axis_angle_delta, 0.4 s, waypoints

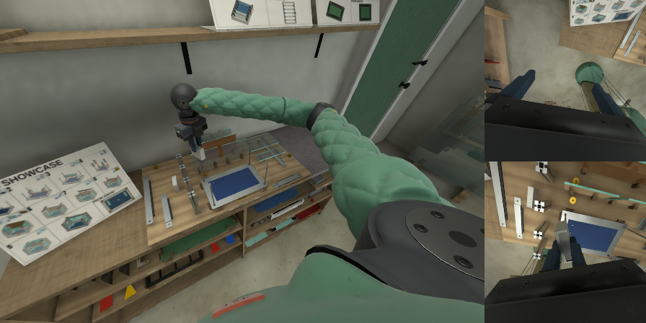R 688 -105 1117, 1 0 -100, 42 -91 0, 19. L 495 601 1434, 0 0 -100, 0 -100 0, 110. Base. Head -27 43. Camera 134 -34 1538, 64 -33 -69, -45 -89 1

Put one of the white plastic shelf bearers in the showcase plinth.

right position: -4.0 -3.6 -3.9; rotation: 0.01 0.02 -1.00 24.6; gripper: 0.0
left position: -0.1 0.1 0.0; rotation: 0.76 0.58 0.28 0.1
base: 0.0 0.0 0.0
head: 0.1 0.0
